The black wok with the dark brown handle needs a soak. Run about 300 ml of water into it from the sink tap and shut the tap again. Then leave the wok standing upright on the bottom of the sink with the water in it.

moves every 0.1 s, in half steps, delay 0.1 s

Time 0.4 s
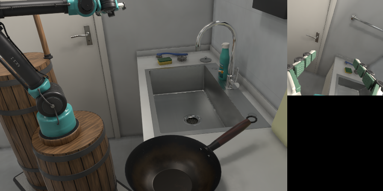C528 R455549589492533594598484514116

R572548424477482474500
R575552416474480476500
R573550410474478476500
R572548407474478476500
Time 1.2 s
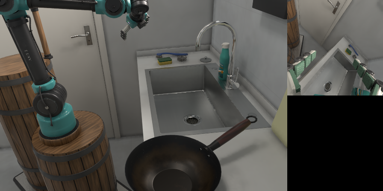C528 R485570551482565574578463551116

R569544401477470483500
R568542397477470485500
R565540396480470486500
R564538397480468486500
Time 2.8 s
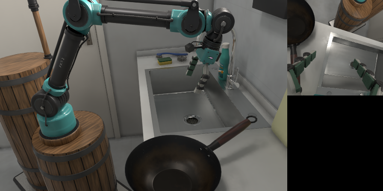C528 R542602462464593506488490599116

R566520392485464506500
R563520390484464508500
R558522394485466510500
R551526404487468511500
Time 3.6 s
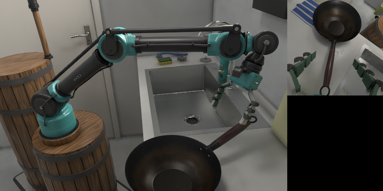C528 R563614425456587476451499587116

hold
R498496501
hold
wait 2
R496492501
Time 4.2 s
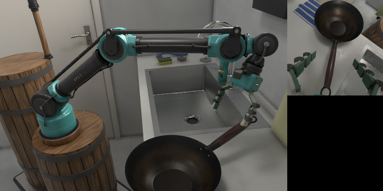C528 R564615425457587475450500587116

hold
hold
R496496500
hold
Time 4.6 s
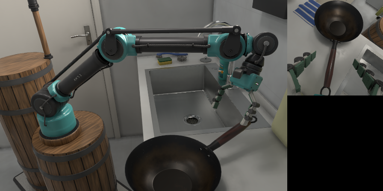C528 R564614425457587475450500586116

R497498499502500499460
R503514503504500494460
R508534505507500489460
R513556506509500484500
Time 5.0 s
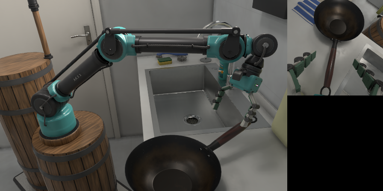C528 R564617425459588476450500586116

R515574505511500479500
R510582505512502481460
R505584502509502484460
R499578498506500487473
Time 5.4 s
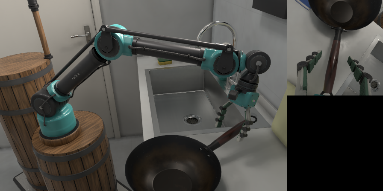C528 R567634426471594483450500587080

R497568497505500492500
R495550498
R495534498501500497500
R493524498
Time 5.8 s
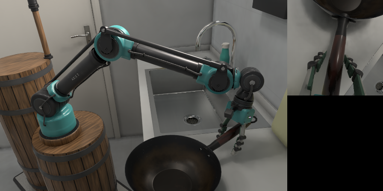C528 R567648426475596486450500587060

R493522498
R496512500
hold
R498496501502500499460
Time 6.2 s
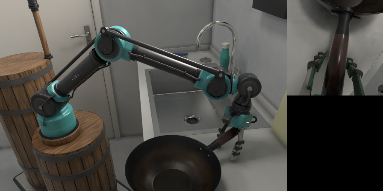C528 R566652425476596486450500587060

R498496501502500499460
R497496499500500500460
R498496501500500500460
R498496501500500500460
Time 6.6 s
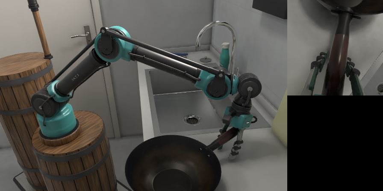C528 R566652425476596486450500587044

R498496501500500500463
hold
hold
hold
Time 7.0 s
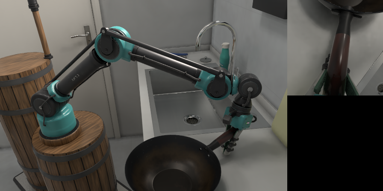C528 R566653425476596487450500587008

hold
hold
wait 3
R497492499
hold
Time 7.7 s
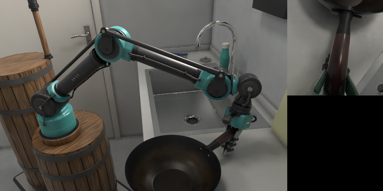C528 R566653425476596487450500587008

hold
hold
R499478503498500501500
R503460507497504503500
R511446524495514508500
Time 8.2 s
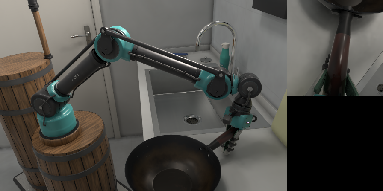C528 R567652425477597487450500587008

R519444538491524516500
R523458549490530523500
R527468554492530518500
R521482556493532511500
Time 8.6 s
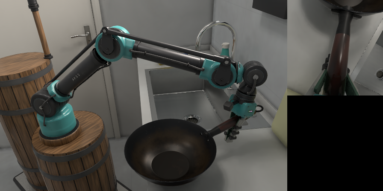C528 R571643433474596492467499594008

R512490553496532512500
R509496552497530516500
R507494553498530518500
R503488554498530518500
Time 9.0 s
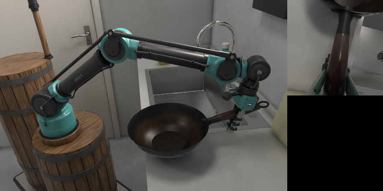C528 R575642444475597499495499600008

R502486555500532517500
R506484555502532516500
R510484556503532518500
R509484558505532518500
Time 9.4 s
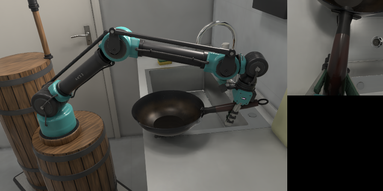C528 R577642456476597506523499597008

R506488560506530517500
R500488562506530515500
R496488563508530516500
R495488566510532515500
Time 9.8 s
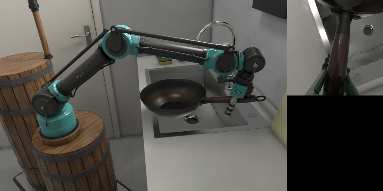C528 R579641469478597513549500587008

R494490564510532515500
R492490569512532515500
R490490570511532513500
R489488573513532512500
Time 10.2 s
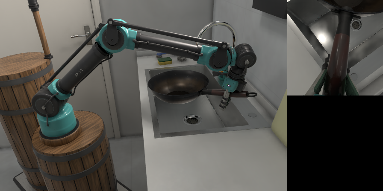C528 R578641483483597518572499569008

R488488575513530512500
R486488571515526511500
R488490564516522509500
R489490549516516509500
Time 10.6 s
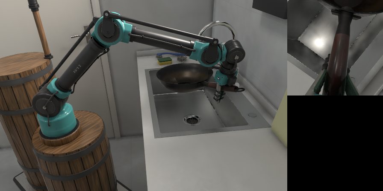C528 R576641499489597521588500548008

R492490535516510509500
R494490519
R495490508
hold
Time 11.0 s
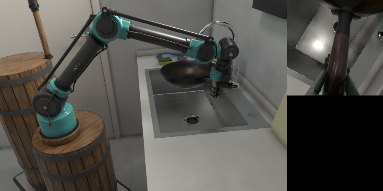C528 R575641506491597521592500539008

R496488501523502509500
R496488501526502512500
R497490499523500510500
hold
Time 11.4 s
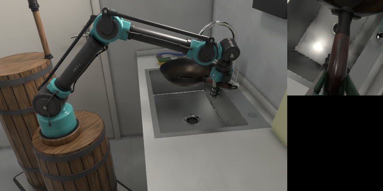C528 R575641507489596526592500539008

hold
R495510504
R496534501
R498562501514500508500
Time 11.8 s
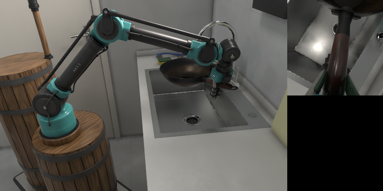C528 R575642507489596526592500539008

R496576501510500505500
R497588503510500505500
R495594504513500506500
R495596504514500508500
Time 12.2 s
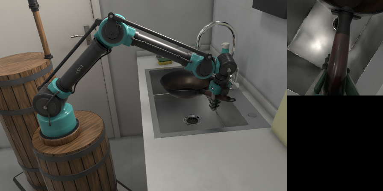C528 R575660506492597521592499539008

R496592501514500508500
R497584503514500508500
R497572503515500507500
R496552501515502507500
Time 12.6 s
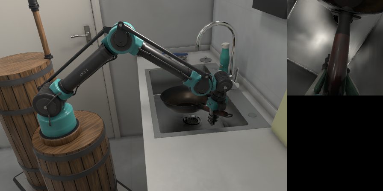C528 R574685507493598517592500540008

R498534501
R498524501
R499518496
R500516494
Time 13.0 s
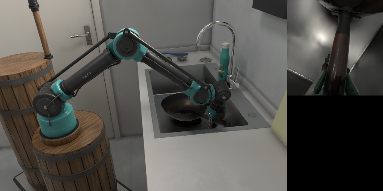C528 R575694507493598517592500539008

R502516493
R502518493
R502516493
R500506494
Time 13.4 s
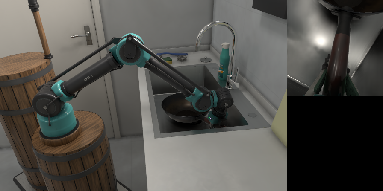C528 R575699506490597523592500539008

R499498496
hold
hold
R500500500487500494540
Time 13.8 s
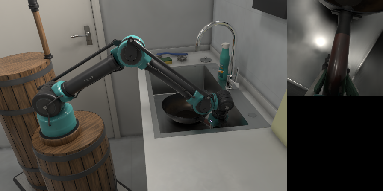C528 R575701505490596524592500539008

hold
R497496503
hold
R498496501
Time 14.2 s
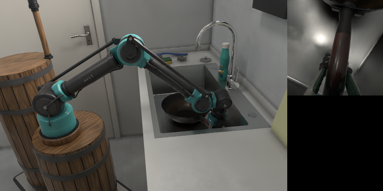C528 R575701505492598519592500539026

hold
hold
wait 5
R499498498
hold
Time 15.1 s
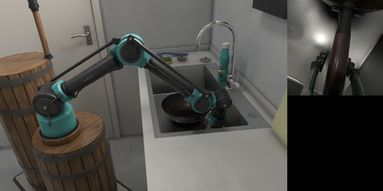C528 R575701505492598519592500539050

hold
hold
R498472501
R498446501
R498418501
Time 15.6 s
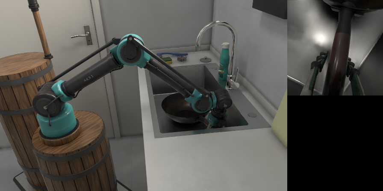C528 R575698505492598519592500539050

R497400499
R497390499
R499390503500502500500
R506396511502512499500
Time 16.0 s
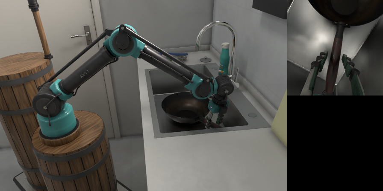C528 R575680505492598519592500539050

R515404518506524498500
R522424524508532499500
R523444526509536501490
R523456528509536501500
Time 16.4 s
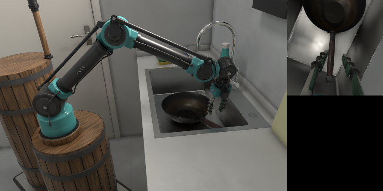C528 R578661509495597523597499525050

R523458528509536501500
R523460528511536500500
R525458527511538500500
R525456527511538500500
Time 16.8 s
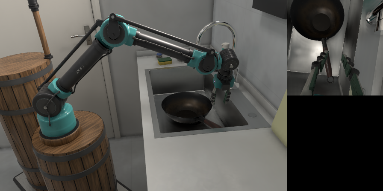C528 R584652515501596530600500498043

R525452527510536498500
R528448528508536499500
R530444529508536499500
R533446530510536498500
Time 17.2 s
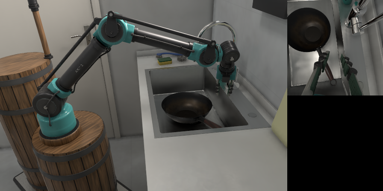C528 R590643520509593534596501470040

R532448528511536500500
R529444525511536500500
R526440522510536498500
R523438521510536498500
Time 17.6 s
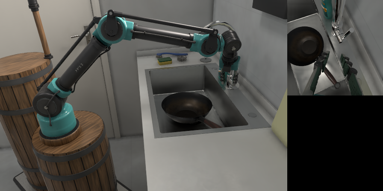C528 R598632527518591537584505446040

R523440521510536498500
R526448524510534498500
R529464525510532498500
R526490524507522497500
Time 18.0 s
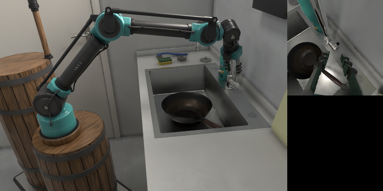C528 R603620531528588537567509426040

R519512523506512498500
R509512514
hold
hold
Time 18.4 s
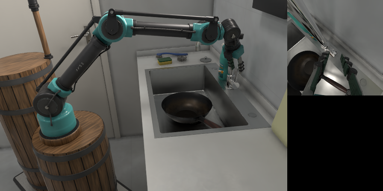C528 R608621536533587537558512420040

hold
hold
R496496501
hold
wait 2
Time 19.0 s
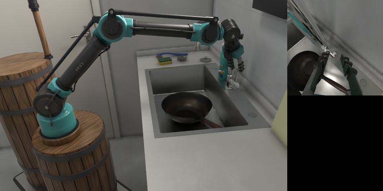C528 R608621536533587537559512420040

R500510506500500500496
R505524513
R508532516
R508534516
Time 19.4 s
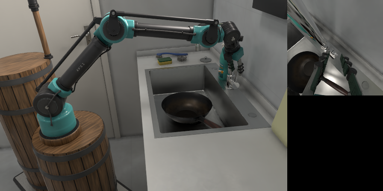C528 R609624538533587537559512420036

R508530514
R509522512
R504510505
hold
